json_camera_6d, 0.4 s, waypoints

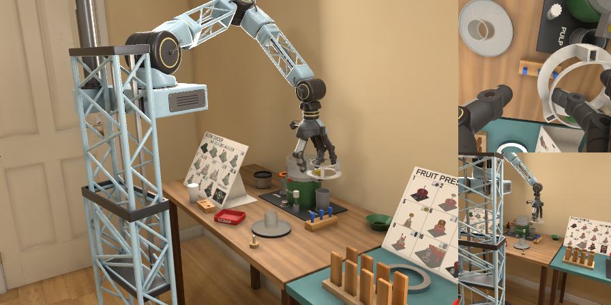R 309 44 1571, 5 97 26, 81 -19 55, 49, tips 0 -41 176, 30 92 178, 0 31 179, -30 92 177. Camera 707, -5 -97 -25
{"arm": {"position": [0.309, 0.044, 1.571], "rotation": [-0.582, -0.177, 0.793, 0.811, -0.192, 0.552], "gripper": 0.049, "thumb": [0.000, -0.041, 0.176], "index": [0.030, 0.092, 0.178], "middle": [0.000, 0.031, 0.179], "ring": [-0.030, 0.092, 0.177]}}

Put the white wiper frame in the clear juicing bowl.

{"arm": {"position": [0.288, -0.026, 1.670], "rotation": [-0.749, -0.139, 0.648, 0.661, -0.225, 0.716], "gripper": 0.033, "thumb": [0.000, -0.041, 0.176], "index": [0.030, 0.101, 0.173], "middle": [0.000, 0.017, 0.175], "ring": [-0.030, 0.099, 0.174]}}
